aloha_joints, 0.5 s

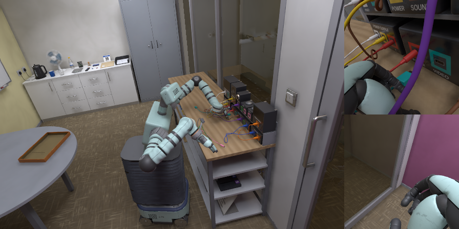R joints 151 122 -96 131 -140 112 -109, 472 -403 242, 46 24 -85, 47 -88 0, 13, tips 14 21 90, 14 57 91, 5 37 62. L joints 133 64 -128 110 -140 95 -35, 610 307 15, 46 1 -89, 2 -100 0, 19, tips 13 -17 105, 13 -61 105, 5 -36 62. Torso joints 97. Base. Camera 451 -1340 1013, -17 86 -49, 98 11 -13
[2.315, 1.124, -2.227, 1.912, -2.436, 1.655, -0.607, 0.24, 0.013, -0.017, 0.105, 0.013, -0.061, 0.105, 0.005, -0.036, 0.062, 2.629, 2.129, -1.676, 2.290, -2.444, 1.949, -1.911, 0.16, 0.014, 0.021, 0.090, 0.014, 0.057, 0.091, 0.005, 0.037, 0.062, 0.097, 0.000, 0.000, 0.000]

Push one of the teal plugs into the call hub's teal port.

[2.295, 1.088, -2.213, 1.824, -2.373, 1.640, -0.693, 0.22, 0.012, -0.018, 0.104, 0.013, -0.061, 0.105, 0.005, -0.036, 0.062, 2.629, 2.129, -1.676, 2.290, -2.444, 1.949, -1.911, 0.16, 0.014, 0.022, 0.090, 0.014, 0.058, 0.091, 0.005, 0.037, 0.062, 0.097, 0.000, 0.000, 0.000]
